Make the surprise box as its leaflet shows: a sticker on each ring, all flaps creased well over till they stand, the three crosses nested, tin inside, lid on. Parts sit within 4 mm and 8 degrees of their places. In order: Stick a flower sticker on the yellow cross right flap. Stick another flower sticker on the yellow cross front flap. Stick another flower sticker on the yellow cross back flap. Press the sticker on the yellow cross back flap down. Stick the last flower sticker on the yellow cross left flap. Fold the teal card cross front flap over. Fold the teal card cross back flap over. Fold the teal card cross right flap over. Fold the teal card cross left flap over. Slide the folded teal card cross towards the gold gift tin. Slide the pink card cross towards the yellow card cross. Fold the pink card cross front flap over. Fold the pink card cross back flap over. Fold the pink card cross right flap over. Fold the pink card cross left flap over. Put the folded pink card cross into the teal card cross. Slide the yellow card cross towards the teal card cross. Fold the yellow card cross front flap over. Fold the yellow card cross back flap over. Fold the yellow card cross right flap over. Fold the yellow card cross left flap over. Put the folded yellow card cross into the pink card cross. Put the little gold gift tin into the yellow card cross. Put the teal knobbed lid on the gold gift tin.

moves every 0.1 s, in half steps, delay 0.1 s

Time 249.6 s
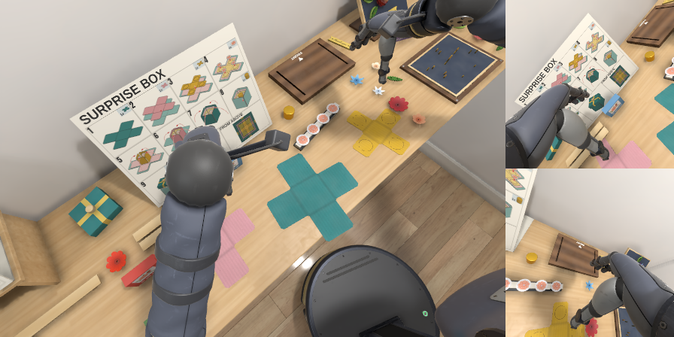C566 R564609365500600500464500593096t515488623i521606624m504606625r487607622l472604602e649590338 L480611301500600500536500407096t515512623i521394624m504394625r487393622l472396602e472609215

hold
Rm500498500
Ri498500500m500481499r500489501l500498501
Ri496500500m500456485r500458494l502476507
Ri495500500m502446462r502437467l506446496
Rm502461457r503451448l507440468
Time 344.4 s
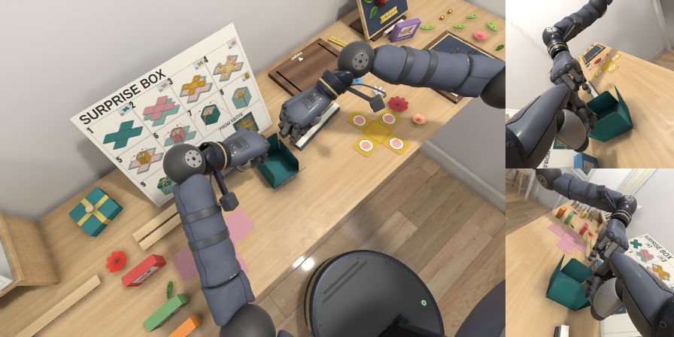C566 R520637329473595482420468449000t521544580i517548624m506544575r490540566l478539559e628606339 L501637316526595519424532444000t521456580i518454624m506457575r490460566l477461560e495624227

R489508493482500529500 L511508507520500472500
R494506496489500517500 L508506503511500483500
R498502498496500506500
hold
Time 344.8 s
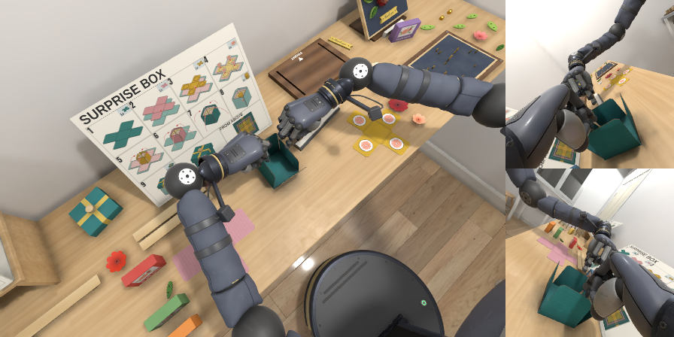C566 R517638328455585472429447454000t521544580i517548624m506544575r490540566l478539559e630616335 L504638318543585531432553450000t521456580i518454624m506457575r490460566l477461560e498630226

L500500500
hold
hold
hold
R502498498
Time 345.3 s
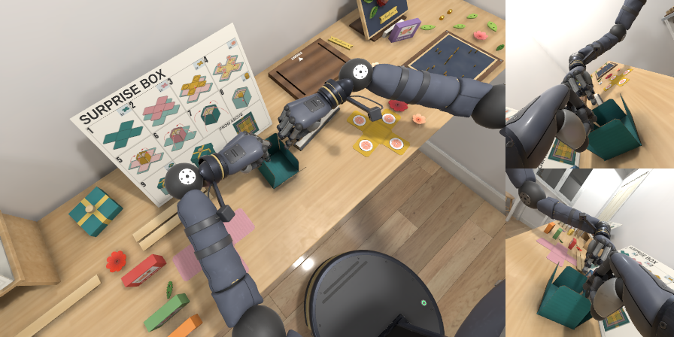C566 R517638328455585472429447454000t521544580i517548624m506544575r490540566l478539559e630617335 L504639318543585531432553449000t521456580i518454624m506457575r490460566l477461560e498630226

hold
hold
hold
R496510498e498498500 L504508502
R494522496 L508520505
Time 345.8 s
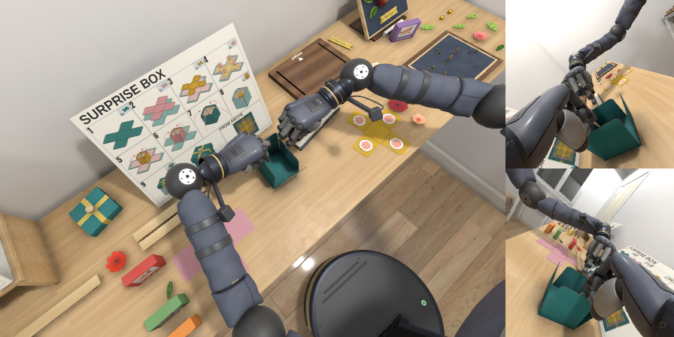C566 R517638327455585472429447454000t521544580i517548624m506544575r490540566l478539559e630616335 L504638318543585531432553449000t521456580i518454624m506457575r490460566l477461560e498630226

R496536496 L506538504
R500544500 L500546500
R511532507 L489530493
R521510514 L479508486
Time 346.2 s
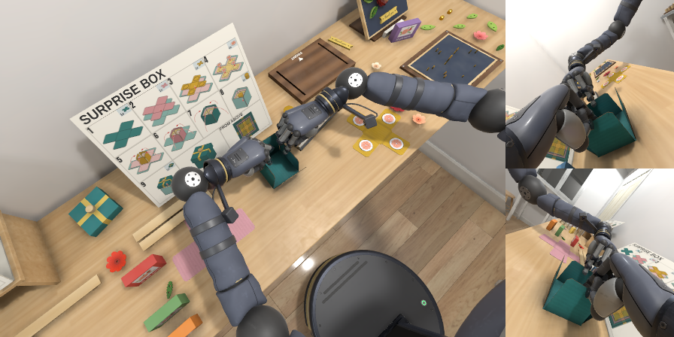C566 R516646327455585472429447454000t521544580i517548624m506544575r490540566l478539559e629619333 L505646319543585531432553449000t521456580i518454624m506457575r490460566l477461560e500632226

R534500522 L466500476
R540498525 L462500473
R527498518 L473498482
R511496507500500498500 L489494493500500502500
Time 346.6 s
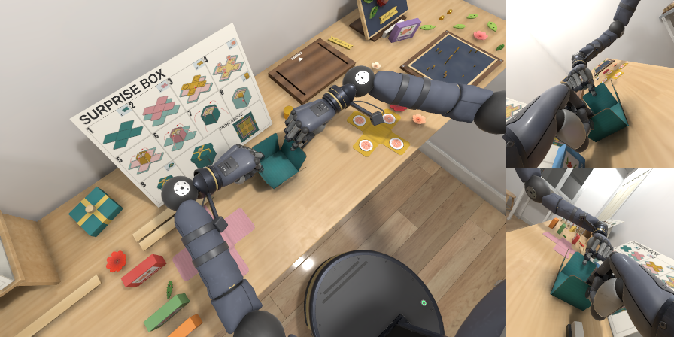C566 R524647332455585472429447454000t521544580i517548624m506544575r490540566l478539559e636620334 L497647314543585531432553449000t521456580i518454624m506457575r490460566l477461560e498631224

R498476500505500490500e495466516 L502476500495500510500
R494454496513500479500 L506456504487498519500
R498446498518500475500 L502448502482500523500
R506454502518500471500 L496454496478500528500
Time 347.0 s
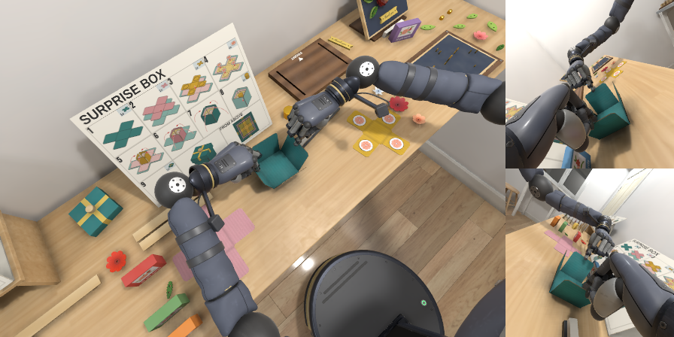C566 R524642332462589476425455452000t521544580i517548624m506544575r490540566l478539559e634613337 L497642314536589527428545447000t521456580i518454624m506457575r490460566l477461560e496628224

R504472502518500469500 L496470498478500530500
R498490498518500471500 L502488502480500528500
R496498498513500483500 L502498502489500515500
L500500500496500504500
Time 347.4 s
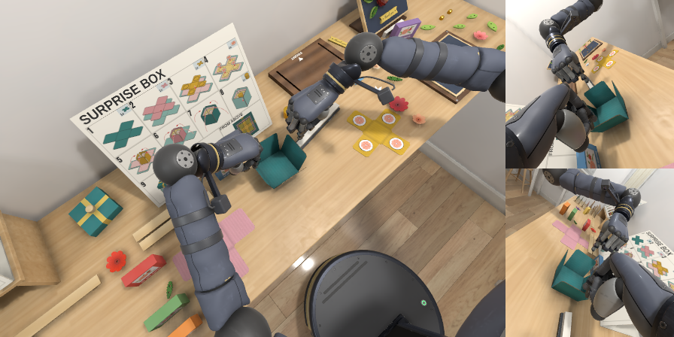C566 R525636333483598489417480447000t521544580i517548624m506544575r490540566l478539559e629601341 L496636313516598512421520442000t521456580i518454624m506457575r490460566l477461560e492620227

hold
hold
hold
hold
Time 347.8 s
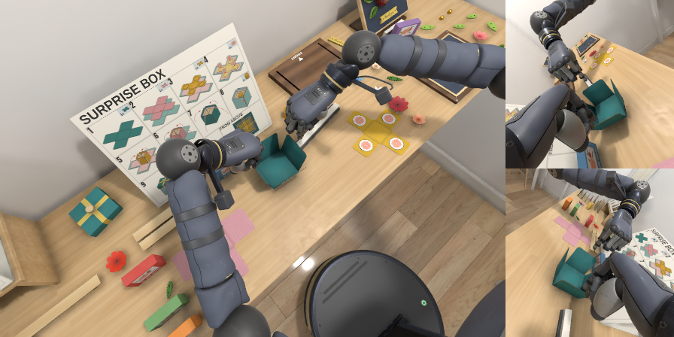C566 R525636333485598491417483447000t521544580i517548624m506544575r490540566l478539559e628599341 L496636313514599510421517441000t521456580i518454624m506457575r490460566l477461560e492620227

B499500505
B497500518
B494500536
R496498494 B491500551
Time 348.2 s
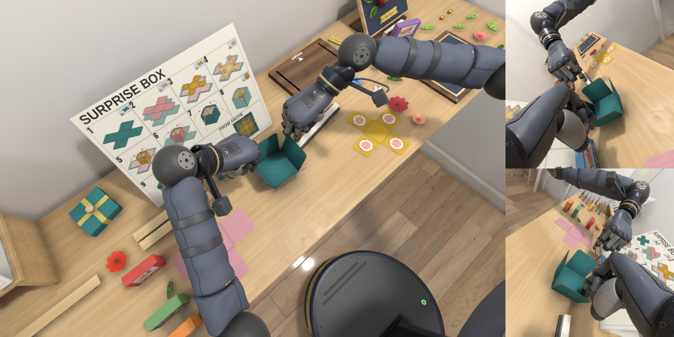C566 R522636330485598490419482444000t521544580i517548624m506544575r490540566l478539559e626600341 L493636308513599511423517438000t521456580i518454624m506457575r490460566l477461560e492620224

L496498494 B489499560
L498498494 B488499561
B489500555
L504500502 B492500543
